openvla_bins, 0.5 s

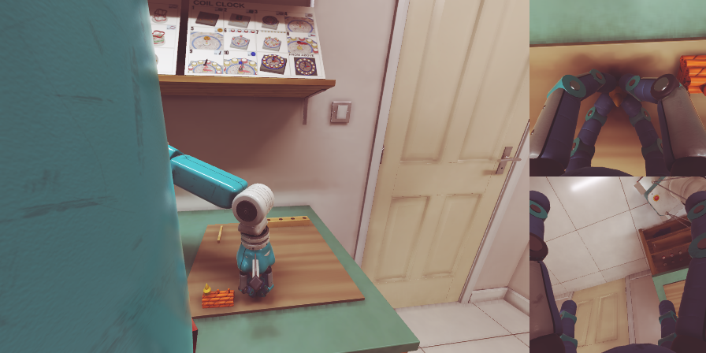R 368 -110 -374, 0 96 27, -51 -24 83, 126, tips 0 -73 123, 72 0 123, 0 72 123, -72 0 123. L -20 260 410, 1 96 27, -66 21 -72, 10, tips 0 11 123, 11 0 123, 0 -12 123, -12 0 122. Base. Head 60 16. Camera 1185, 0 -96 -27

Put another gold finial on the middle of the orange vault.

128 128 128 128 128 128 255 128 128 128 128 128 128 128 128 128 128 128 128 125 111 122 128 128 128 0 128 128 128 128 128 128 128 128 128 128 128 128 128 128 128 128 128
